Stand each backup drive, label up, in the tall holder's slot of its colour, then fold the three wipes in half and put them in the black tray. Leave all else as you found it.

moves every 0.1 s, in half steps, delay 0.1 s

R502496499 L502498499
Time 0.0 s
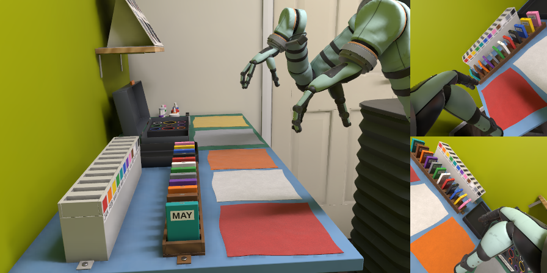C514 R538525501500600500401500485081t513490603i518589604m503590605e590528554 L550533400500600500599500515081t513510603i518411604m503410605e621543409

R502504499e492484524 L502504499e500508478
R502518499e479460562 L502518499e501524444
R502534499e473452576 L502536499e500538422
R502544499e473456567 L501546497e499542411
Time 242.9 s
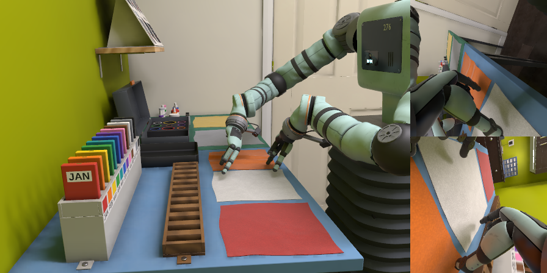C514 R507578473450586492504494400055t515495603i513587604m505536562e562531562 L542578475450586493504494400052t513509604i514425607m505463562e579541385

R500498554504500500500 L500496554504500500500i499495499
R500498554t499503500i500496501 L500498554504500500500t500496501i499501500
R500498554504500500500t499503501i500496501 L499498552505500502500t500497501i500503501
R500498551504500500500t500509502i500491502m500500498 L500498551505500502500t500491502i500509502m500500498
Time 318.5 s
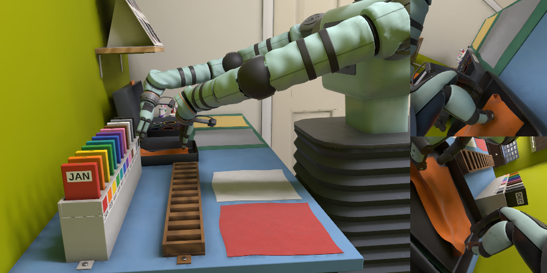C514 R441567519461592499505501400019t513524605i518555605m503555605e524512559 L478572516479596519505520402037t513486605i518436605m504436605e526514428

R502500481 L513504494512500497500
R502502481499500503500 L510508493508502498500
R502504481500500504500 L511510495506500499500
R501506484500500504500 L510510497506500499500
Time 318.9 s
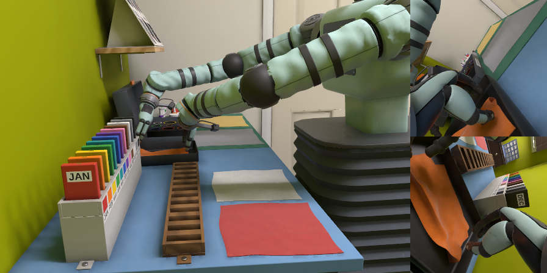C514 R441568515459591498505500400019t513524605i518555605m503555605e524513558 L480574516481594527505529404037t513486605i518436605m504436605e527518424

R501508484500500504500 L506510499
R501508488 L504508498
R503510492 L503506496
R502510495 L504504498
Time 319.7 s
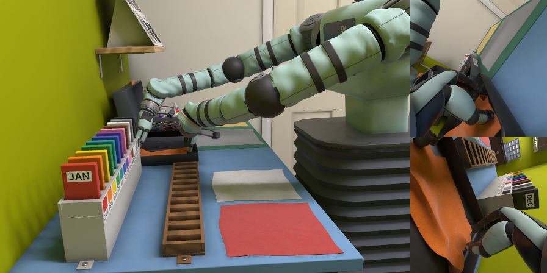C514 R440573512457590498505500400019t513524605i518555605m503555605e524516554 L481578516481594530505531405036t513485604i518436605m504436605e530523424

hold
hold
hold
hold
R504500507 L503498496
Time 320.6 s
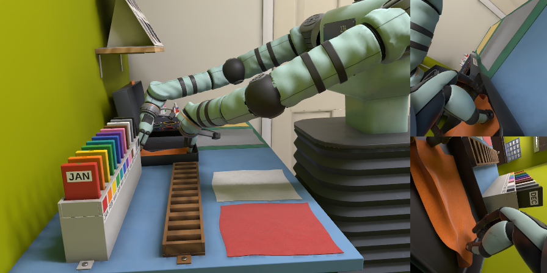C514 R440576515457590498505500400019t513524605i518555605m503555605e524517554 L481578515481594530505531405035t513484604i518436605m504436605e530523424

R503502510 L503496492t500502500
R503502510 L503496492
R503504510 L503498492
R504504509 L503498492
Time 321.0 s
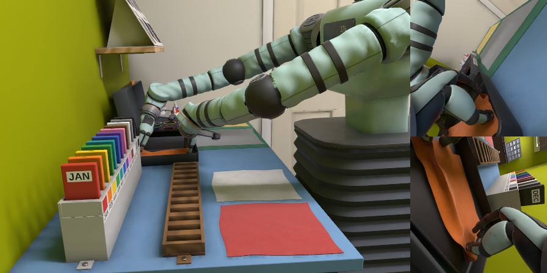C514 R440577518457590498505500400019t513524605i518555605m503555605e524518554 L481578514481594530505531405036t513485604i518436605m504436605e529523422

R504502507 L503496492
R503502505 L504496489t500502501
R504502505 L504496489
R504500503 L502496490
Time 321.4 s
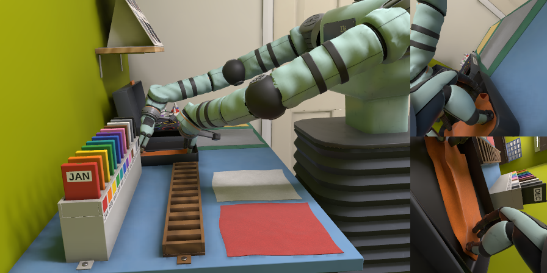C514 R440579520457590498505500400019t513524605i518555605m503555605e524518553 L481578512481594530505531405036t513485605i518436605m504436605e529523421

R504500503 L502498490
L504498489
R504498500 L504498489t500502500
L503498492
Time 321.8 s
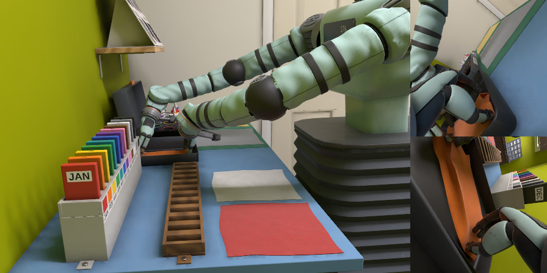C514 R440580520457590498505500400019t513524605i518555605m503555605e524519553 L481578510481594530505531405035t512484605i518436605m504436605e529523419

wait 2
Lt501503500
L501496497
L501490497t501504500
L500482500
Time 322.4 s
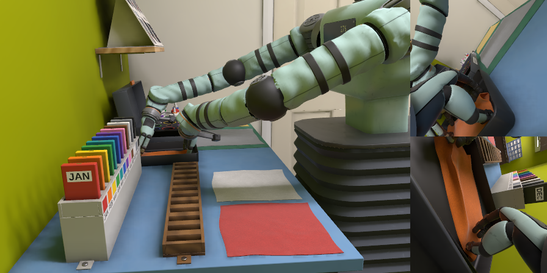C514 R440580520457590498505500400019t513524605i518555605m503555605e524519553 L481578510481594530505531405036t513484605i518436605m504436605e529523418

L498482501t500501500
L497486499t500498500
Ri500499501 L493490499
L488494499
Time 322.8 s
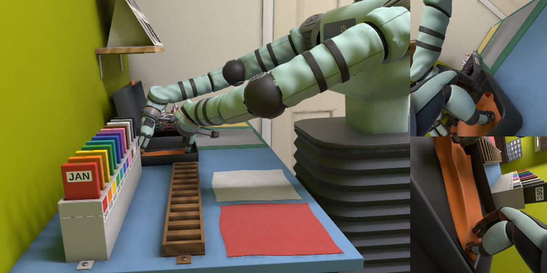C514 R440580520457590498505500400019t513524605i518555605m503555605e524519553 L480576510481594530505531405038t513487605i518436605m504436605e528522418

L484496499
R504498498 L480498501
L481496498
L486498498
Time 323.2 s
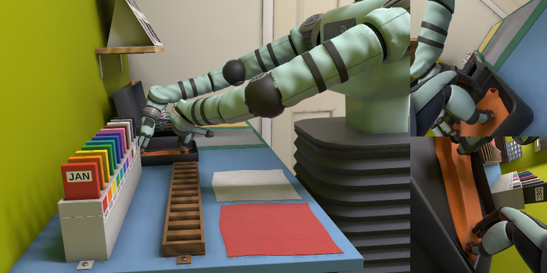C514 R440580520457590498505500400018t513524605i518554606m503555605e524519553 L476575510481594530505531405036t513485605i518436605m504436605e529522422

R504498498501500502500i500501499 L490502498
L496506500
L499508498
L501508497
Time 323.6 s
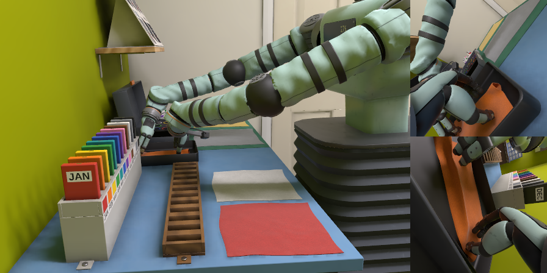C514 R440580520456590498505500400018t513524605i518554605m503555605e524519553 L473577510481594530505531405036t513485605i518436605m504436605e530523426

hold
L502498499
L503498501
R504496500 L504498503
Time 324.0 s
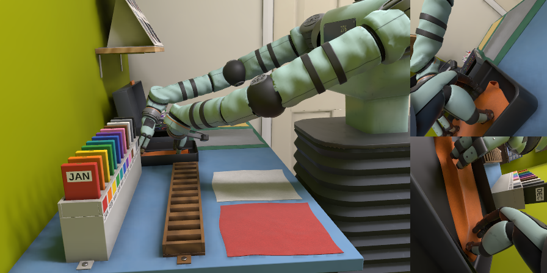C514 R440580520456590498505501400019t513524605i518555605m503555605e524519553 L472578510481594530505531405035t513484605i518436605m504436605e531523428

L502498504t500501500
L503496505t500501500
Ri501500501 L504496507
R505496497 L504498509t500501500
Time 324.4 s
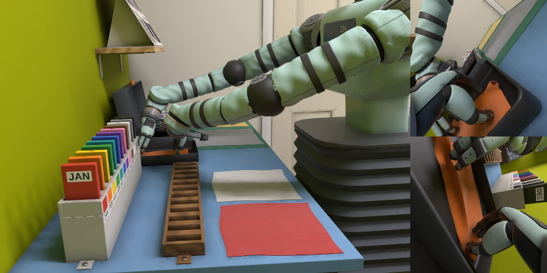C514 R440580521456590498505501400019t513524605i518555605m503555605e525519553 L472578512481594529505531405036t513485604i518436605m504436605e531523429

L504498509
L505498511
R506498499i500501500 L505498511
L506498513e502490521
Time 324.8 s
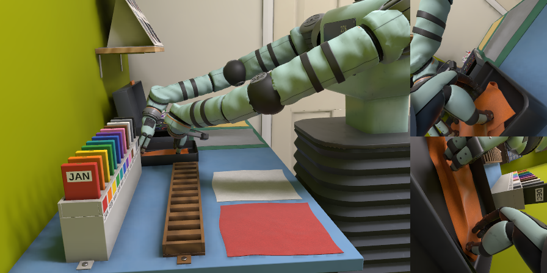C514 R440580521456590498505501400018t513524605i518554606m503555605e525519554 L472578514481594530505531405036t512485604i518436605m504436605e531522433

L507496514t501501500e502488523
R505498497 L505496515e504492527
Ri500501500 L508498516t502501500e506492530
R505496497500500500500 L507496514e508492530
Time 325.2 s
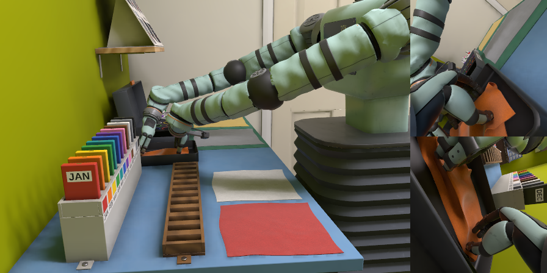C514 R440580521456590498505500400018t513524605i518554605m503555605e525519555 L473578517481594530505531405036t512485604i518436605m504436605e532520437

Ri500502500 L506496508e505496520
Le503500510
hold
R504496498 Lt501500501
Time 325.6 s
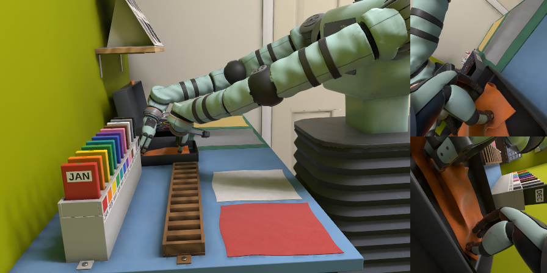C514 R441580521456590498505500400019t513524605i518555605m503555605e525519555 L473578520481594529505531405036t513485604i518436605m504436605e533519441

hold
hold
L503492496
L505486496500500500500
L505484496
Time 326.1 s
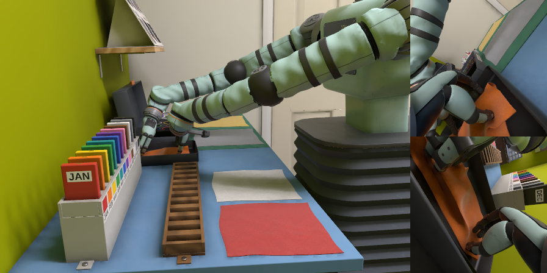C514 R441580521456590498505500400019t513524605i518555605m503555605e526519555 L473578520481594529505531405036t513485605i518436605m504436605e533519440

Ri501500501 L504484494497500499500t500500499e488486488
L505484493496500500500t499500499e486482489
L506488490494500501500
L505488488492500502500
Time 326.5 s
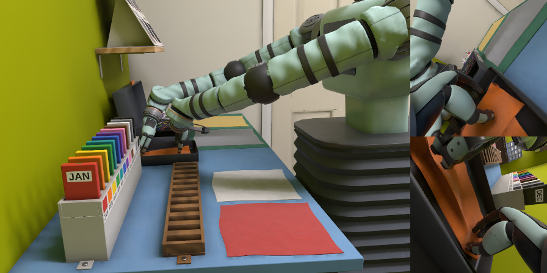C514 R441580520456590498505500400019t513524605i518555606m503555605e526519556 L473576519481594527505529404036t513485604i518436605m504436605e530517437

L506490486490500503500
Ri500500499 L507492483488500503500
L507494483486500503500
L505494487
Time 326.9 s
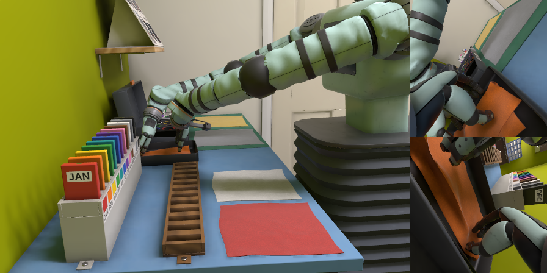C514 R441580520456590498505500400019t513524605i518555606m503555605e526519555 L474574516479596520505522402036t513485604i518436605m504436605e527513433

hold
Ri499500500
hold
L505496496
R504488498 L508496489503500501500
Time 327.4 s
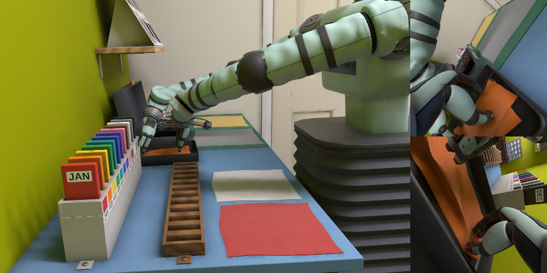C514 R441580521456590498505500400019t513524605i517555605m503555605e526519555 L474574515479596516505518402036t513485604i518436605m504436605e526511432

R503480496 L512498483505500502500
R504480494503500501500 L515498481507500501500
R506484490504500503500 L514498484506500499500
R506488484506500504500 L514502487504500500500
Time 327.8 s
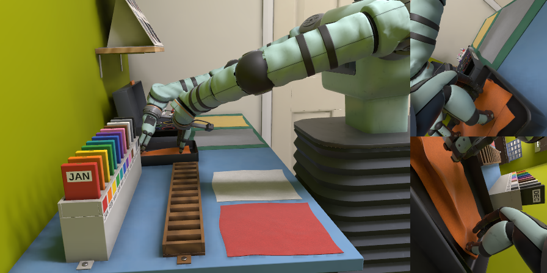C514 R441577520456590499505501400019t513524605i517555605m503555605e526518557 L476574512478596520505521402036t513485604i518436605m504436605e525511426

R506492479509500505500 L512502488504500500500
R507494468512500505500e493488495 L508502489504500500500
R506494462513500505500e490486489 L506504495
R506494466511500504500e491492487 L505508496
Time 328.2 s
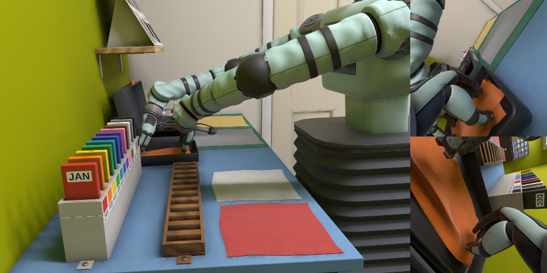C514 R441576516453588505505508400019t513524605i517555605m503555605e526517558 L477576510478595523505524403036t513485604i518436605m504436605e525512422

R506496475506498504500e492496488 L504510498
R506498484504498503500e495498489 L504508498
R505500491e497502488 L504506498
R505502496e498506487 L504502498
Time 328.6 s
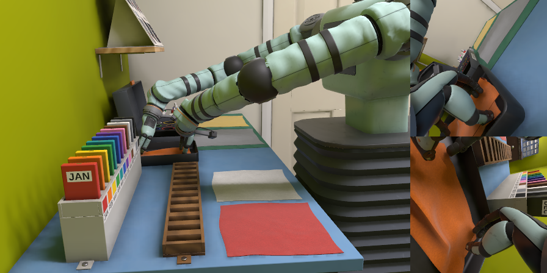C514 R442576511451587510505514401019t513524605i517555605m503555605e524515557 L477578510478595523505524403036t513485604i518436605m504436605e526515422

R503506496e498508487
R503510496
R504510498 Lt501500501
R502504499
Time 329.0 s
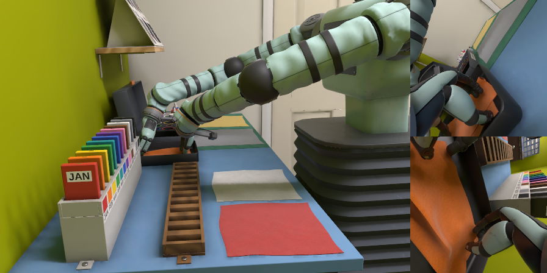C514 R442578510451587510505514401019t513524605i517555605m503555605e524517556 L478579510478595523505524403036t512485604i518436605m504436605e526515423

hold
Ri501500501
Lt501501500
hold
hold
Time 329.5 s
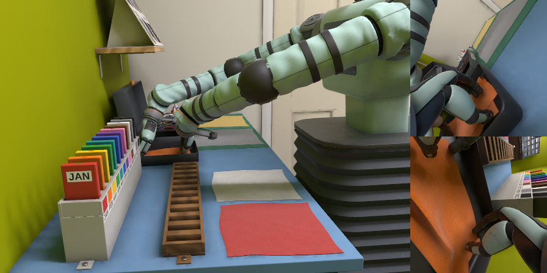C514 R442579510451587509505514401019t513524605i517554605m503555605e524517555 L478579510478595523505524403035t512484605i518436605m504436605e526515423

Lt502501500
L504500498
hold
Lt502502500
R502498499i501501500
R500498500
R500498500
R500498500i500502500
R498498501
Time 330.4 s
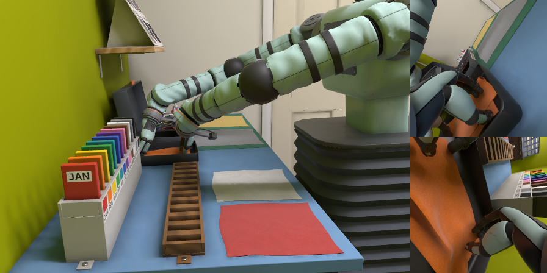C514 R441579510451587509505514401018t513524605i518554605m503555605e524517555 L478579510478595523504524403035t512484604i518436605m504436605e526515423

R496498500
R496498500 Lt503503501
R496498500
R496498500
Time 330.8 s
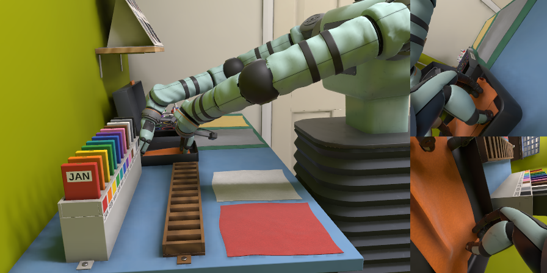C514 R440579510451587509505514401019t513524605i518555605m503555605e524517553 L478579510478595523504524403036t512484604i518436605m504436605e526515423

R496498500i499501500
R494498501 L502500499
R492498502
R491496500
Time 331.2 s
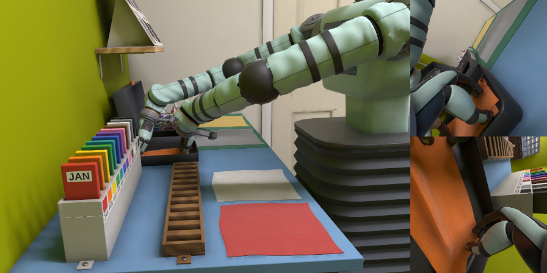C514 R439579511451587509505514401019t513524605i517555605m503555605e523517551 L478579510478595523504524403036t512485605i518436605m504436605e526515423

R493496499
hold
Ri501501501
hold
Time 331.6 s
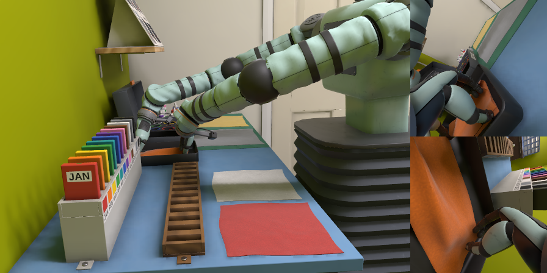C514 R437579511451587509505514401019t513524605i517555605m503555605e522517548 L477579510478595523505524403036t513485605i518436605m504436605e526515423

Ri501500501
L504500498
R502494499 L504496498
R503488501 L504490498t503503500
R504484500 L504484498
R506482499 L504480498t500500499
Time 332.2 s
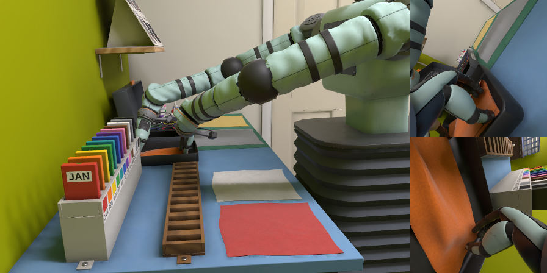C514 R436578511451587510505514401019t513524605i518555606m503555605e522516549 L477578510478595523505524403037t514486605i518436605m504436605e526515423

R506480499i500500499 L504480498t498498499
R509478500499500498500 L504480498497500499500
R510478502496500497500 L503480501493500499500t498499500
R511478504496502497500 L500480504491500500500
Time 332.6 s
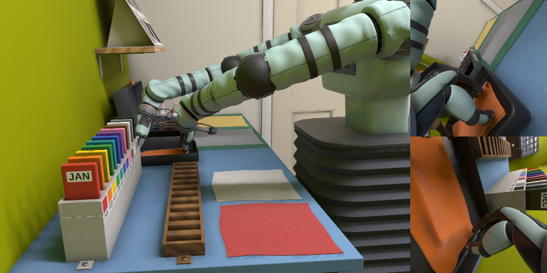C514 R437575511451587509505514401019t513524605i518555605m503555605e522515552 L478575510479595522505524403037t514486604i518436605m504436605e524511422

R512476505494500496500 L498480505489500501500
R513474509494500496500 L498480505487500500500
R515474508493500495500 L500480504484500499500
R515476508493500495500 L500478504484500499500
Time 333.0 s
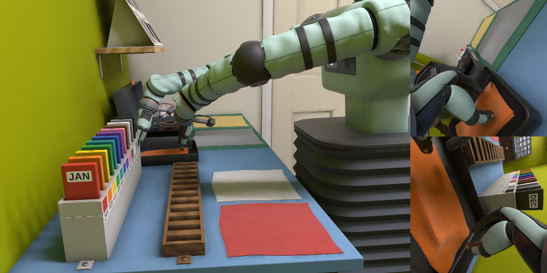C514 R439570513453588506505510401019t513524605i518555605m503555605e523513556 L477571511479597514505515401037t513486604i518436605m504436605e523505426

R511484504494500496500 L499484503489500501500
R504492500
R503494496500500500500
R503496496
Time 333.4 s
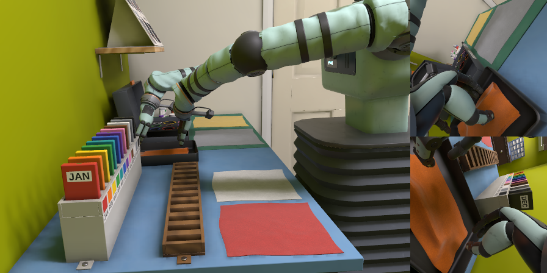C514 R441568514456590502505505400019t513524605i518555605m503555605e524513559 L476569512479598506505507400037t513486604i518436605m504436605e523501430

R504496498
hold
hold
L504498500
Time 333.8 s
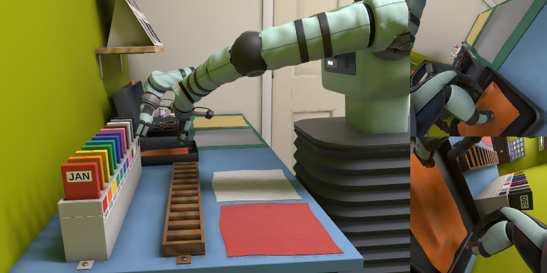C514 R441568514456590503505505400019t513524605i518555605m503555605e524513559 L476569512479598506505507400037t513486604i518436605m504436605e523501430

hold
hold
hold
R508494494t500495500i499505500m500505500 L506494495t500504500i500495500m500496500
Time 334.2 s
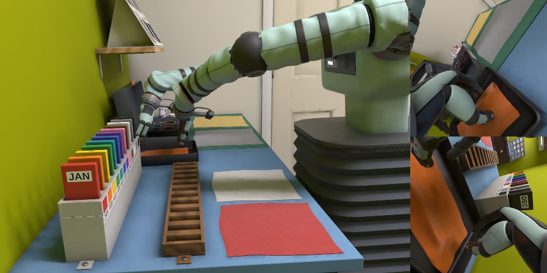C514 R441568514456590503505505400019t513524605i518555605m503555605e524513559 L476569512479598506505507400037t513486604i518436605m504436605e523501430

R513494489499500498500t500489500i499511500m500511500 L513492489
R517492485500500496500t500488500i500512500m500512500 L519488484499500498500i500496500
R523490480500502496500i500509500 L523486480500500496500
R532488473500502496500 L529484473
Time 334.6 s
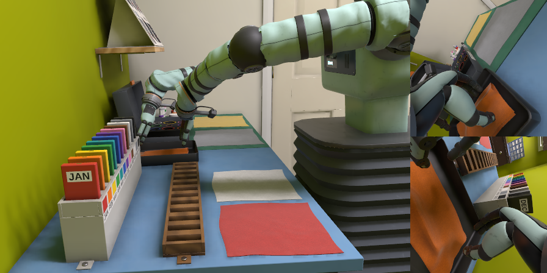C514 R443567511458591503505505400039t513514605i518565605m503566606e524513560 L478568510480598506505507400044t513489604i518432605m504432605e522498427

R539490465500500491500 L537484466498500496500
R543490461499500489500t500499500e498488505 L543486461497502495500
R550494456499500489500 L549490458499502494500
R550498453499500489500 L552494457499502494500
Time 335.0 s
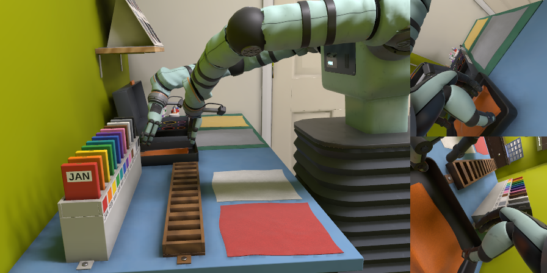C514 R452566504463593503504505400044t513511605i518568605m503568606e525511563 L486566503482598505504506400045t513489604i518432605m504432605e520490419

R549498454499500489500 L553498454497502495500
R549498454499502489500 L553500454497500495500e502454481
R551500455498502487500 L552500457499500494500e505450491
R551500455498500487500 L553500458497502495500e508438512
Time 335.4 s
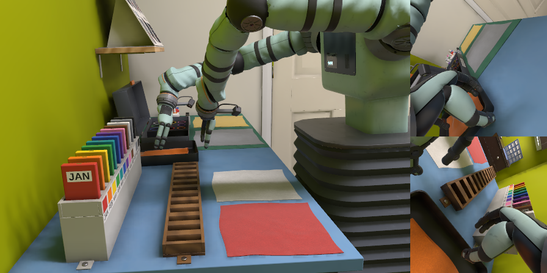C514 R462566494471596503503504400045t513511605i518568605m503568606e525509564 L497566493486599505504505400045t513489604i518432605m504432605e520479414

R550498453499500489500 L557502457497502495500e512428534
R550500456499500489500 L559502456497502495500e514438538
R550500456497502490500 L554500456497500495500e514458524
R550500453497502490500 L553502454496502493500e510474511
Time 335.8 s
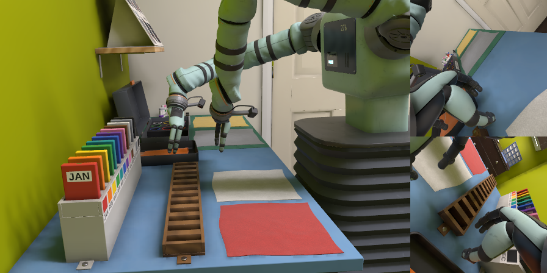C514 R473567484479598502503503400045t513511605i518568605m503568606e524509562 L508566483489599504503504400045t513489604i518432605m504432605e523463421

R550500453499500489500 L553502454e507482501
R549500454501500488500 L551502455497502495500e504488489
R549496454499500489500 L550500457497500495500e499494471
R551500455498500487500 L552502457497500495500e498496470
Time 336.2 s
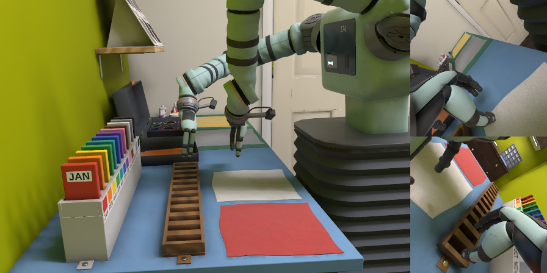C514 R484567474487599502502502400045t513511605i518568605m503568606e523509559 L518567473494600502503502400045t513489604i518432605m504432605e525457422

R551502455498502487500 L551502455497502495500e498500470
R549500454499502489500 L552500457499502494500e499500465
R550500456498500492500 L552502457499502494500e498502470
R550500456498500492500 L550502457497502495500e499506465
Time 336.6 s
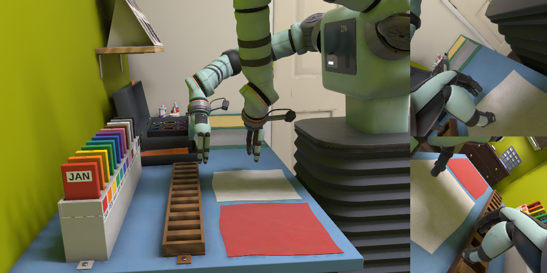C514 R495568464495600501502501400045t513511605i518568605m503568606e521510554 L530568463497600501502501400045t513489604i518432605m504432605e525456416

R550500456498500492500 L550502457e498506463
R549510458 L547510459499500498500e495520462
R544520463 L542522464e491536453
R530530474 L529534477499500498500e488550461
